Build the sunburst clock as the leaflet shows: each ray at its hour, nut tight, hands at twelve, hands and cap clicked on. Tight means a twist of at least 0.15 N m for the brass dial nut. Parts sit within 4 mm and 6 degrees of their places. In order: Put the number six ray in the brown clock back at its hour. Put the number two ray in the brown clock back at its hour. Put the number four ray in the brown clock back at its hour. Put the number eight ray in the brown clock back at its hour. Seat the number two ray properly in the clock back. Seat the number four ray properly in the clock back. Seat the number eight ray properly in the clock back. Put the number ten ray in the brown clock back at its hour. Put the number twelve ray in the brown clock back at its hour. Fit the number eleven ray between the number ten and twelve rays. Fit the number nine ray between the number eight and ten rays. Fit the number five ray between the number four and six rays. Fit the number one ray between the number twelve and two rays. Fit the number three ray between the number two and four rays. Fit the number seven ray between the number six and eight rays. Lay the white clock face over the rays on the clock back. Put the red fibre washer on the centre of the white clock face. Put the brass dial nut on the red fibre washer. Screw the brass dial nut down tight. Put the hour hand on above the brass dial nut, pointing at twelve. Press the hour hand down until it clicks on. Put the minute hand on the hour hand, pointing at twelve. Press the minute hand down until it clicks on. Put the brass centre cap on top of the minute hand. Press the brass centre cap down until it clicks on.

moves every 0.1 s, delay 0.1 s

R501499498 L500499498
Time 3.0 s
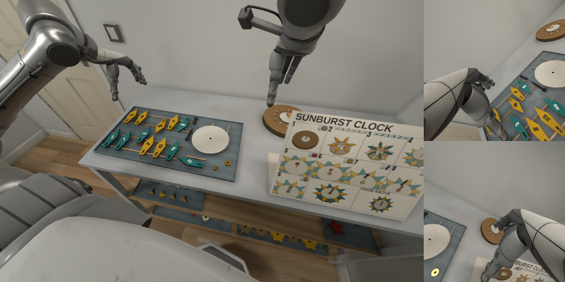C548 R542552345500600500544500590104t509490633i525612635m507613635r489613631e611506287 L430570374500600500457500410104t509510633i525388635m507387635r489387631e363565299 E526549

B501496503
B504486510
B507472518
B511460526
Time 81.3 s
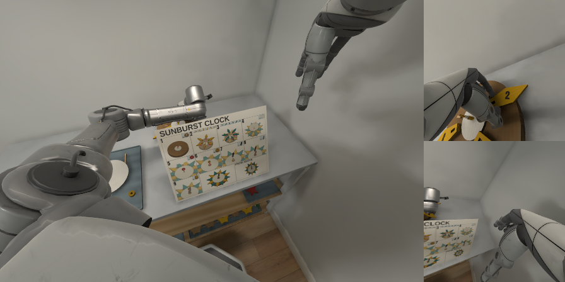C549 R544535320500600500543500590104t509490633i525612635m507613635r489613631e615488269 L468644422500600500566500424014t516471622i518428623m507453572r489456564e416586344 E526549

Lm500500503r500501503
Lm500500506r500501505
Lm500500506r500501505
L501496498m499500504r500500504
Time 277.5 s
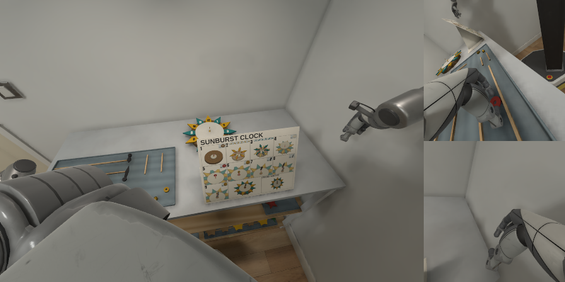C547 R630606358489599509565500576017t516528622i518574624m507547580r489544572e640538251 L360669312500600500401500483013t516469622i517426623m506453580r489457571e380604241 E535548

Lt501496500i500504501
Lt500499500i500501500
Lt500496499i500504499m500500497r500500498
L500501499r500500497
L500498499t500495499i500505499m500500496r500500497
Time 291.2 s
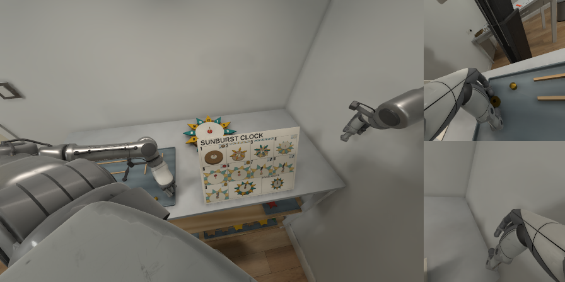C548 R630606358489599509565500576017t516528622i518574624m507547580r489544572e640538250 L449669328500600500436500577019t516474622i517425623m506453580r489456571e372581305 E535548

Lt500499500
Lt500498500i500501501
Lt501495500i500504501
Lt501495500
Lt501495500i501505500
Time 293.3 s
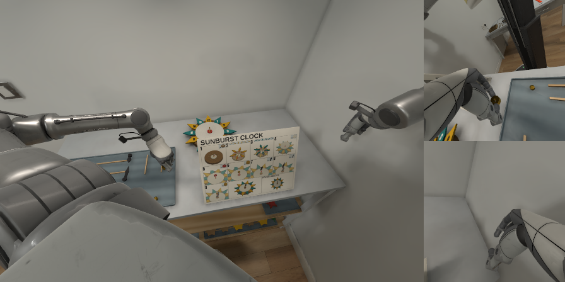C548 R630606358489599509565500576017t516528622i518574624m507547580r489544572e640538250 L450641346500600500422500563008t517465622i518430623m507453570r489455562e370562311 E535548

L507477557500478499500
L508480557501476500500
L508483557501475500500
L509485556501473500500
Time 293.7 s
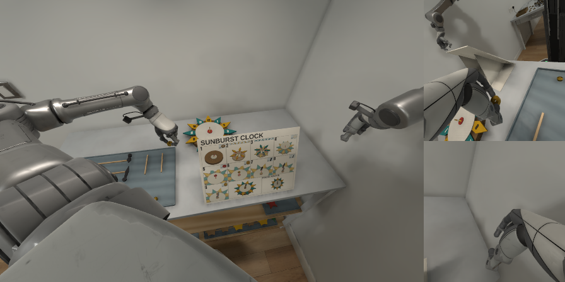C548 R630606357489599509565500576017t516528622i518574624m507547580r489544572e640538250 L453631370500600500406500534008t517465622i518430623m507452568r489454561e374562319 E535548

L511487554501471500500
L513489548502470500500
L514490540502470500500
L514492532502470500500
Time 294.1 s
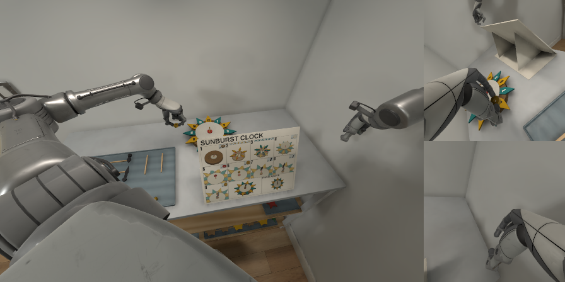C548 R629606357489599509565500576017t516528622i518574624m507547580r489544572e640538249 L458626394500600499400500493008t517465622i518430623m507452568r489454561e380563326 E535548

L515493526502469500500
L516495519502470500500
L517497515502470499500
L517499511502470499500
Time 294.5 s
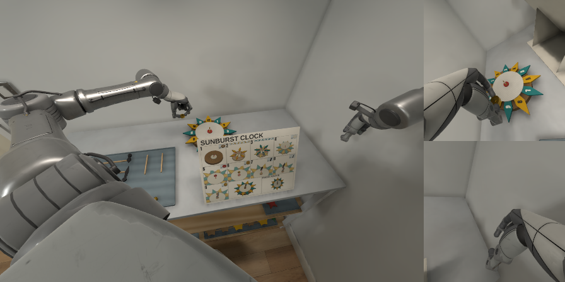C548 R629606357489599509565500576017t516528622i518574624m507547580r489544572e640538250 L464623407500600499414499449008t517465622i518430623m507452568r489454561e383563330 E535548

L518500507502470500500
L519501505501470500500
L520502503501470500500
L521504502501470500500
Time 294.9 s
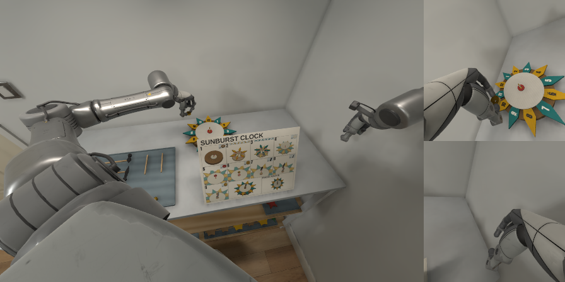C548 R629606357489599509565500576017t516528622i518574624m507547580r489544572e640538250 L471624411501600499445500417008t517465622i518430623m507452568r489454561e389574333 E535548

L522505501501470501500
L522506501501470501500
L522507500501471501500
L522508500501471501500
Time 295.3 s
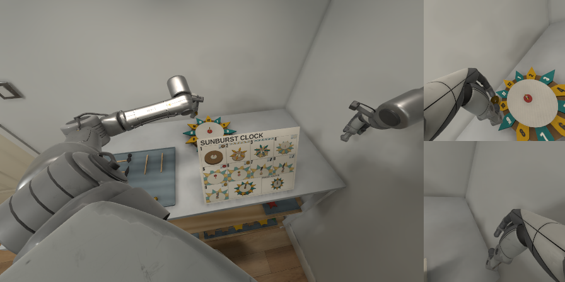C548 R629606357489599509565500576017t516528622i518574624m507547580r489544572e640538250 L480626413501600500487500401008t517465622i518430623m507452568r489454561e402588338 E535548

L522510501501470501500
L523513501500470501500
L524516500500470501500
L523523500500472501500
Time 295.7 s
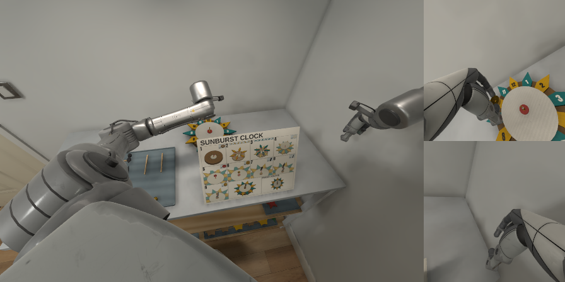C548 R629606357489599509565500576017t516528622i518574624m507547580r489544572e640538250 L489631415501600500531500405008t517465622i518430623m507452568r489454561e422600343 E535548

L520528500501475501500
L513526499501484501500e532511500
L506521498501492501500
L502512498
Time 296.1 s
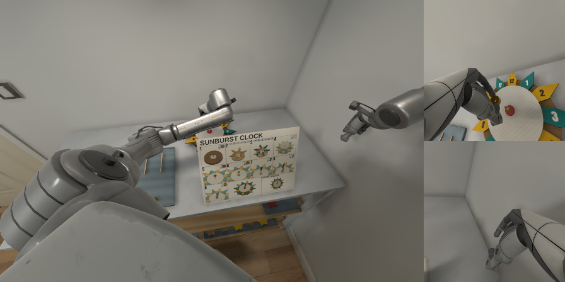C548 R629606357489599509565500576017t516528622i518574624m507547580r489544572e639538249 L496642415501600500562500422008t517465622i518430623m507452568r489454561e439607344 E535548

hold
hold
hold
L499508499
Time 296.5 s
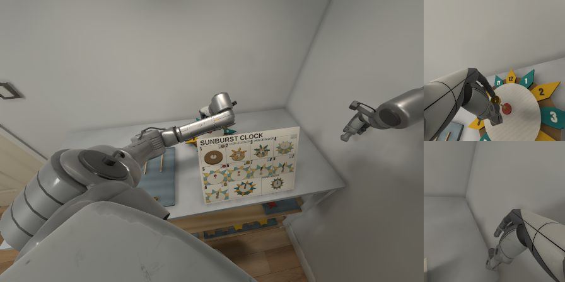C548 R629606357489599509565500576017t516528622i518574624m507547580r489544572e640538249 L497645415500600501564500423008t517465622i518430623m507452568r489454561e442608344 E535548

L499516499
L499516498
L500511498
L500509499
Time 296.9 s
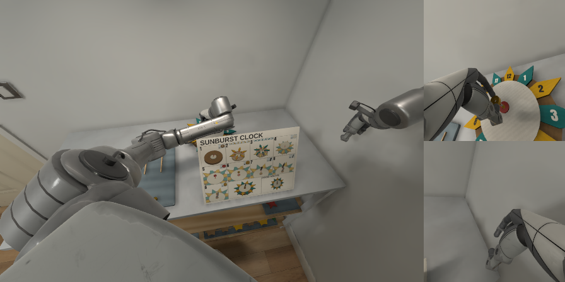C548 R629606357489599509565500576017t516528622i518574624m507547580r489544572e640538249 L497651415500600501564501423008t517465622i518430623m507452568r489454561e442610342 E535548

L500509499
L500509499
L500509499
L499509498
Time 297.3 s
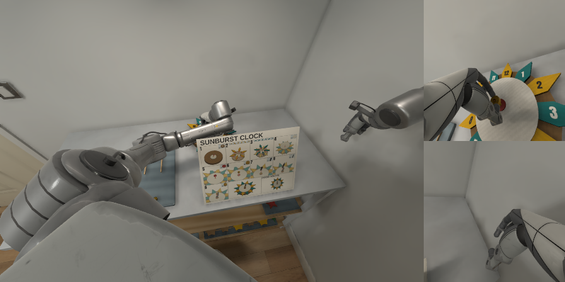C548 R629606357489599509565500576017t516528622i518574624m507547580r489544572e640538249 L497655416500600501564500423008t517465622i518430623m507452568r489454561e442611341 E535548

L499508498
L500504499
L500501499
hold
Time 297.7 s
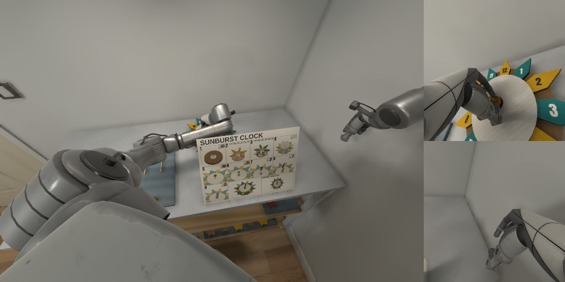C548 R629606357489599509565500576017t516528622i518574624m507547580r489544572e640538249 L497659416500600501564501423008t517466622i518431623m507452568r489454561e442612340 E535548

hold
L500500499500506499500t500493498i501506498m500499500r500499499
L500500499500513499500t500492498i501507498e486494502
L499500499500522500500t500492498i501508497
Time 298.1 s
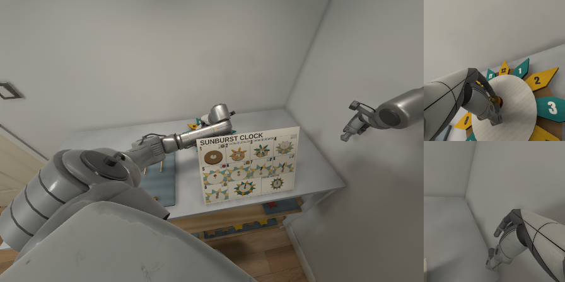C548 R629606357489599509565500576017t516528622i518574624m507547580r489544572e639538250 L497659416501600501559500419008t517465622i518431623m507451568r489454560e441612340 E535548

L499500500500532500500t500493498
L500500500500542499500t500493498
L500500500500549499500t500493498e455475502
L500500500500552499500t500492498
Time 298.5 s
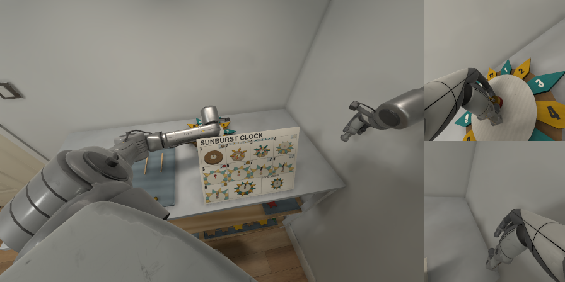C548 R629606357489599509565500576017t516528622i518574624m507547580r489544572e640538250 L497659416500600500511500401008t517465622i518431623m507451568r489453560e427607340 E535548

L500500499500553499500t500492498
L501500499499554499500t500492498i501507498
L501500499499552498500t500493498
L501499499500545498500t500493498
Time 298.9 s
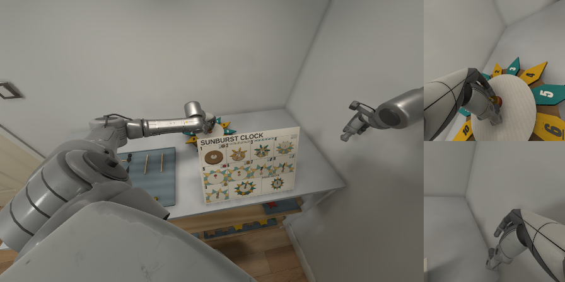C548 R629606357489599509565500576017t516528622i518574624m507547580r489544572e640538250 L497659416499600500436499423008t517465622i518431623m507451568r489453560e413591344 E535548

L500499500500538498500t500493498
L500499500499536499500t500492499
L501498499499536500500t500492499
L501498499500538500500t499492499
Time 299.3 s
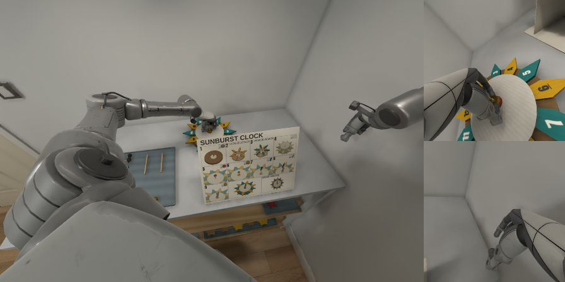C548 R629606357489599509565500576017t516528622i518574624m507547580r489544572e640538250 L497659416500600500404500471008t517465622i518431623m507451568r489453560e414575353 E535548

L502499499499542499500t499493498
L502499499499547500500t499493498
L502499498499548500500t499493498
L503499497499540500500t499493499
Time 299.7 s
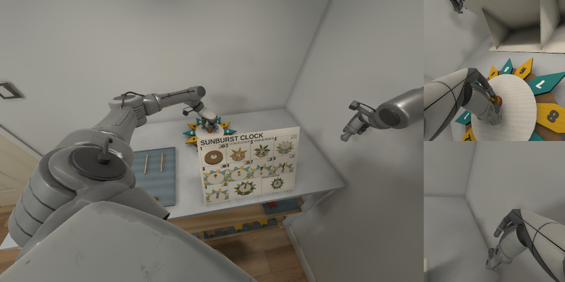C548 R629606357489599509565500576017t516528622i518574624m507547580r489544572e640538250 L497659417501600501406500535008t517465622i518431623m507451568r489453560e429579357 E535548

L503498497499527501500t499493499
L502498497499513501500t499493498
Lt499492498
Lt499492498
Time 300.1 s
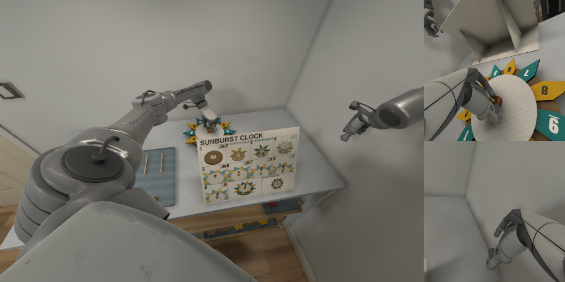C548 R629606357489599509565500576017t516528622i518574624m507547580r489544572e640538249 L497659416501600499423501564008t517466622i518431623m507451568r489453560e446580360 E535548

Lt499492498i501507497
Lt499492498
Lt500496499i501504498
L500497498500498500500t500499500i500501500
L500497499500492500500t500501500i500499500
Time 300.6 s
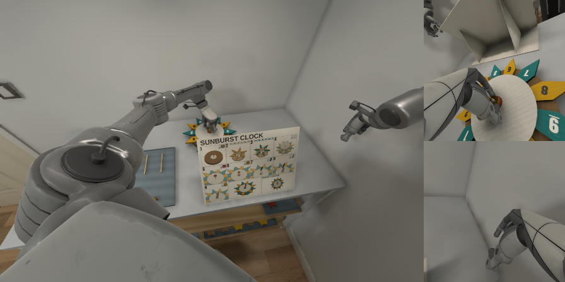C548 R629606357489599509565500576017t516528622i518574624m507547580r489544572e640538249 L497659416501600499423501564009t517466622i518431623m507451568r489453560e447580361 E535548

L500496499500484500500e482498498
L500496499500475500500t500501500i500499500e468497494
L499497498501464500500t500501500i500499500e454498490
L499498498501458500500t500503500i500497500
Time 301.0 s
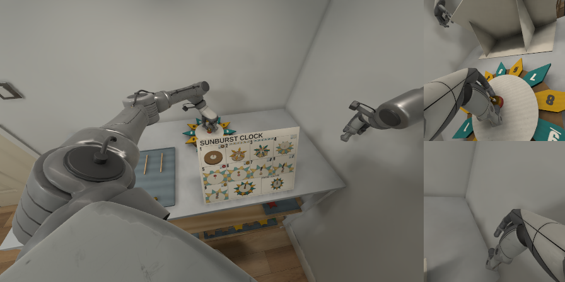C548 R629606357489599509565500576017t516528622i518574624m507547580r489544572e640538249 L497659416500600499410500544011t517468622i518429623m507451568r489453560e437579359 E535548

L499498498501458500500
L499498499501460499500t500502500m500500501r500501501e469487492
L500499498501462499500t500502500i499500500m500501506r500502505
L501499497501464499500r500503507e481509488
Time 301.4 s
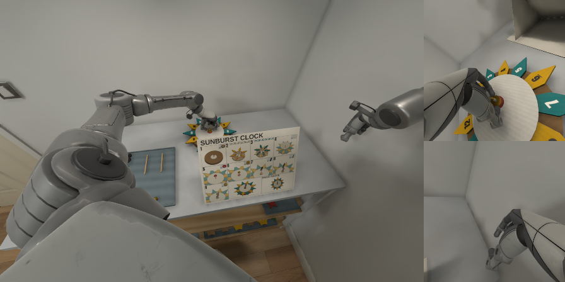C548 R629606357489599509565500576017t516528622i518574624m507547580r489544572e640538249 L497658417499600499401499484016t516470622i518427623m507451568r489454560e419574355 E535548

L502499496501465499500m500500506r500502507e484534479
L501499497501462499500m500500506r500501506e492552473
L499499499502453500500m500501505r500500504
L498500499502446500500m500501504
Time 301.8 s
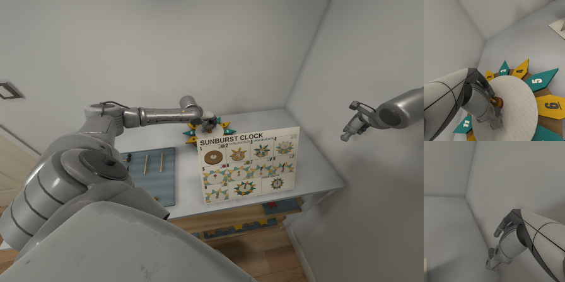C548 R629606357489599509565500576017t516528622i518574624m507547580r489544572e640538249 L497658416500600498424499435016t516472622i517427623m507452576r489457569e412585347 E535548

L500499499502443500500r500500501
L501499499501443501500
L501500498501443502500
L500499498501443502500
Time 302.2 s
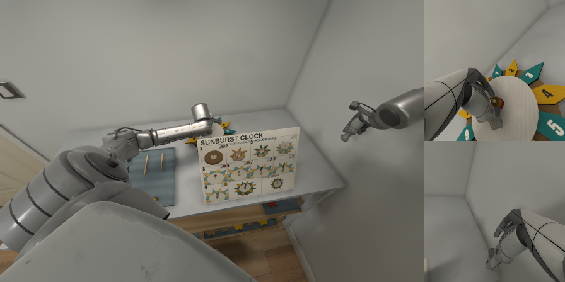C548 R629606357489599509565500576017t516528622i518574624m507547580r489544572e640538250 L497658417502600498497499400016t516472622i517427623m507453580r489457571e422605339 E535548

L500498498500443502500e568517504
L501499497500448503500
L501499497500459503500
L501499497500472502500
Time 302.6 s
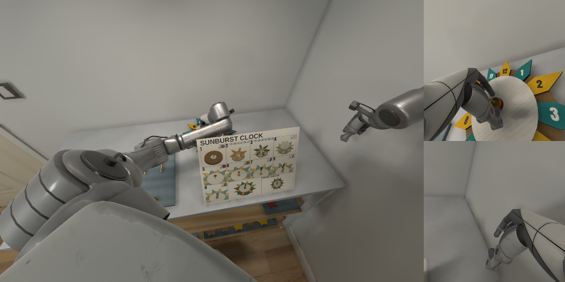C548 R629606357489599509565500576017t516528622i518574624m507547580r489544572e640538250 L497659416502600500571498430016t516472622i517427623m507453580r489457571e447614339 E535548

L500498498500486502500
hold
hold
hold
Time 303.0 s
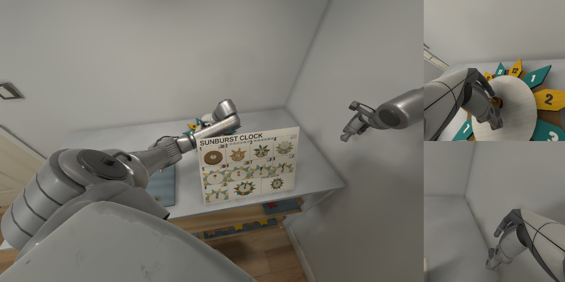C548 R629606357489599509565500576017t516528622i518574624m507547580r489544572e639538249 L497659416501600500587499450016t516472622i517427623m507453580r489457571e456615339 E535548

hold
hold
hold
L499499499
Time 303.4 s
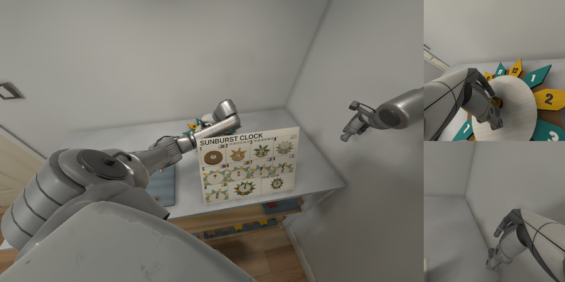C548 R629606357489599509565500576017t516528622i518574624m507547580r489544572e639538249 L497659416500600500587500450016t516472622i517427623m507453580r489457571e456615340 E535548

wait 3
L500499499500502500500t500497500i500502500
L500499499500504500500t501495500i501505500
L499498499500506500500t501495500
L499498499500510500500t501495500i501505500
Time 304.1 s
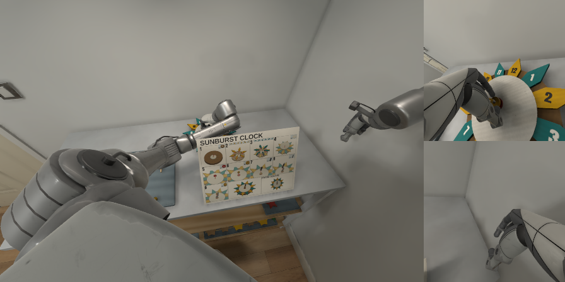C548 R629606357489599509565500576017t516528622i518574624m507547580r489544572e639538249 L497659416500600500585500447012t516469622i518430624m507453580r489457571e455615340 E535548

L499499499500519500500t500497499i500501499e478498502
L499499500500529499500t500495498i500503498m500500497r500500498
L498499500500541499500t501492497i501506497r500500497
L498499500500551499500t500493498m500500496r500500497e445485499
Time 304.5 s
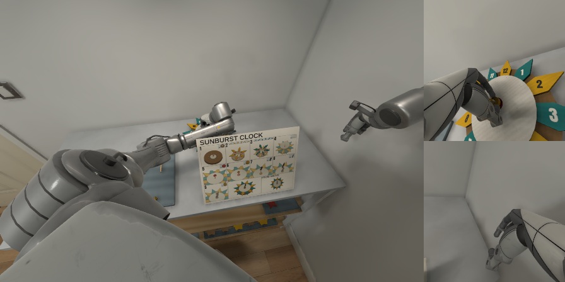C548 R629606357489599509565500576017t516528622i518574624m507547580r489544572e639538249 L497658416500600499561500421009t517467622i518432623m507453578r489457570e445614339 E535548

L498499500500555499500t501492498i501507498m500500497r500500497
L498499500500556499500t501492498m500500497r500500497
L499500500500556499500t501491498i501506498m500500497r500500497e455466506
L499499500499555498500t501492498m500500497r500499497
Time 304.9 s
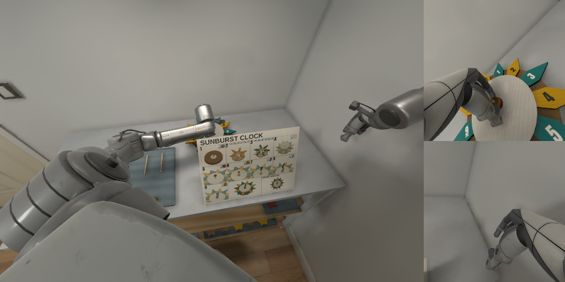C548 R629606357489599509565500576017t516528622i518574624m507547580r489544572e640538250 L497659417498600499483499401008t517467622i518433623m507453574r489457566e423606339 E535548

L499499500499552498500t501492498m500500497r500499497
L499499500499549498500
L499499500499545498500t500492498m500500497r500499498
L499499501500541498500
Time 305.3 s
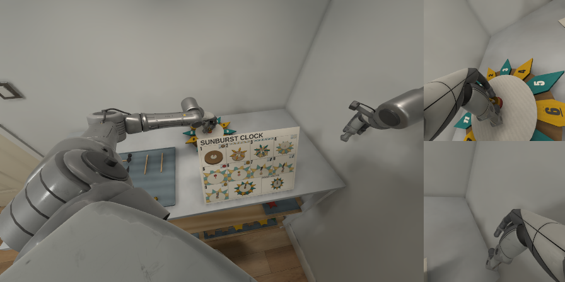C548 R629606357489599509565500576017t516528622i518574624m507547580r489544572e640538250 L497659416498600499419498441008t517467622i519432623m507453571r489456562e412587346 E535548

L499499501500539499500
L499498501499542500500t500492498m500499499r500499499
L500499500499546500500
L501499500499550499500
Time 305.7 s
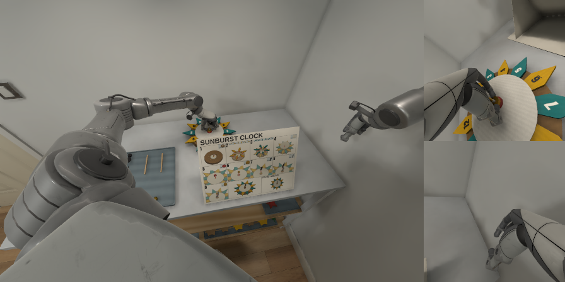C548 R629606357489599509565500576017t516528622i518574624m507547580r489544572e640538250 L497659417498600501400498499008t517466622i519432623m507452568r489454561e419579354 E535548

L501499500499553500500
L502499498498549500500
L503498497498539501500
L502498497499525501500
